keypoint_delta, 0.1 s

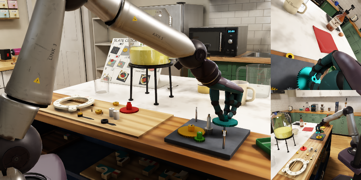R 263 281 754, 11 99 -1, 89 -9 45, 8, tips 15 34 124, 23 56 125, 6 57 125, -10 43 56, -22 42 51. Base. Camera 359, -1 25 97, 100 3 0

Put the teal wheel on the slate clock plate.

R500509500507499504493500497t499509497i499495498m500494498r500499500l500500500 B500500500
